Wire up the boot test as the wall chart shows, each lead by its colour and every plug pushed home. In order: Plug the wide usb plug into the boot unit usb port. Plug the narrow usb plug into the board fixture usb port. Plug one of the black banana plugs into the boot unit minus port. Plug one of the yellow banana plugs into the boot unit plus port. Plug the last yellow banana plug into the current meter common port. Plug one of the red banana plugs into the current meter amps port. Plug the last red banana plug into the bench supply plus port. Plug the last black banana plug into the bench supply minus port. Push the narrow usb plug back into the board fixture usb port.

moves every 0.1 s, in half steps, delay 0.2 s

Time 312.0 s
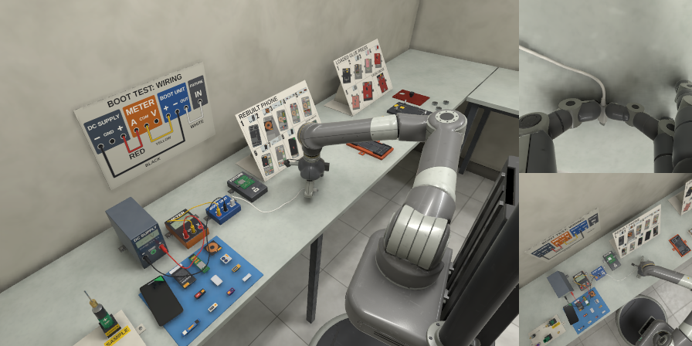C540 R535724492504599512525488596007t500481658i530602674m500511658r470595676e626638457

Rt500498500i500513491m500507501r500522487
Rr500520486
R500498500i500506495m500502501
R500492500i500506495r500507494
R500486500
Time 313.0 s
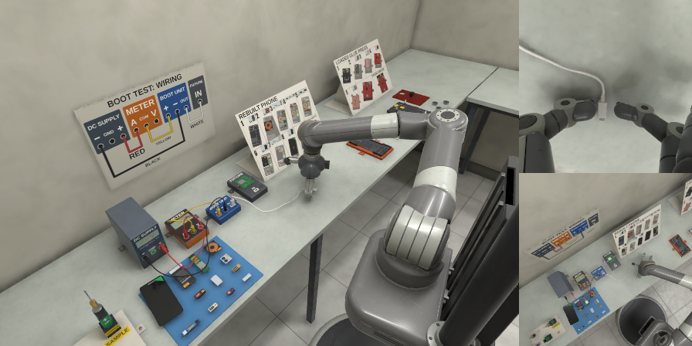C540 R535722494503599511525488596022t500476658i530621660m500521660r470625657e626637457

R500494502502500500500i500504496
R497490495511500498500i500502498
R496488489517500495500i500501499e498482498
R496488487517500495500
R498490489515500497500
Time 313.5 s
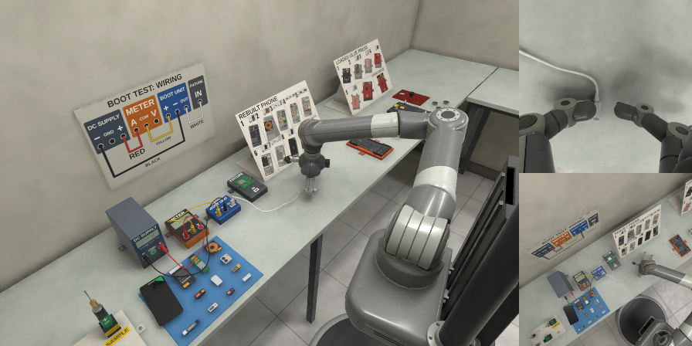C540 R536721495505599516525483595022t500476658i530625657m500521660r470625657e626635456

hold
hold
hold
R498504500502498500500
R498508498502498498500
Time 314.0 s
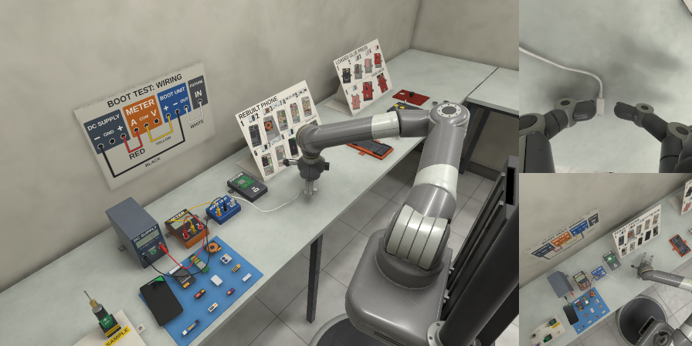C540 R535719493506597525524474594022t500476658i530624657m500521660r470625657e625632456

R500510498504500499500
R498510498504500499500
R498512498502500498500
R500512500502500498500
R500512500
